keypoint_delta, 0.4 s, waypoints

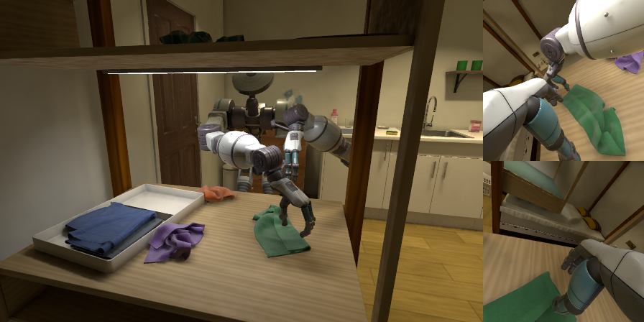R 184 469 845, 0 100 -1, 68 0 -73, 66, tips 21 15 153, 30 101 154, 6 101 154. L 203 350 1088, 0 100 0, 12 0 99, 118, tips 21 11 153, 30 -127 154, 6 -128 154. Base. Camera 1383, 0 27 96, 100 0 0

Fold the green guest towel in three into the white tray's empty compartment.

R402491507519499519480499482t500499500m500500500 L499500500500500496501500505t500499500i500500501m500500500 B500500500
